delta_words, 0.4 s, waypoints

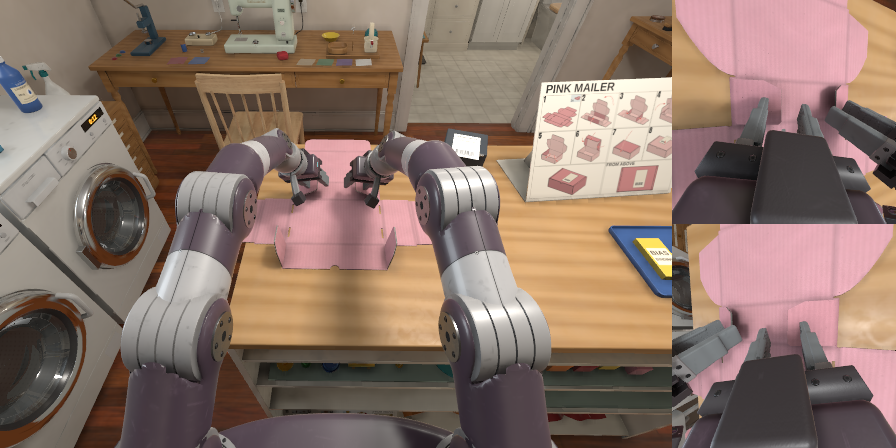R 55 572 678, -32 81 50, 95 28 15, 44. L -53 572 684, 34 80 49, 94 -28 -19, 44. Base. Head 0 47. Camera 1482, 0 73 68, 100 0 0

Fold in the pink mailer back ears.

R right 31 up 70 near 20 tipnear 1 cw 4 tipright 7 open 50 L left 32 up 70 near 18 tipnear 1 ccw 4 tipleft 6 open 50 B500500500 E500500
